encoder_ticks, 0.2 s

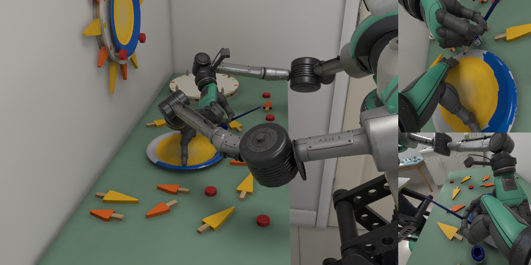R joints 57 40 -35 73 110 -106 -32, 458 -195 73, -67 21 -71, 26 96 4, 0, tips 17 38 106, 19 54 108, 7 45 62, -10 43 56, -22 42 51. L joints 79 1 -70 52 86 -62 -44, 574 -133 2, 0 -1 -100, -8 100 -1, 96, tips 15 36 106, 21 -130 107, 4 -130 108, -13 -131 105, -31 -125 83. Torso joints 191. Base. Camera 331 878 603, 18 -87 -46, -98 -19 -3
2696,2499,1653,2881,3303,838,1688,0,17,38,106,19,54,108,7,45,62,-10,43,56,-22,42,51,2950,2055,1249,2639,3029,1338,1545,96,15,36,106,21,-130,107,4,-130,108,-13,-131,105,-31,-125,83,191,0,0,2048

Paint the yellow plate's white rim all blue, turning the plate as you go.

2698,2498,1653,2879,3302,837,1688,0,20,59,95,26,30,81,7,45,62,-10,43,56,-22,42,51,2947,2053,1249,2631,3031,1337,1537,96,16,35,107,21,-129,107,4,-129,110,-13,-131,105,-31,-125,83,191,0,0,2048
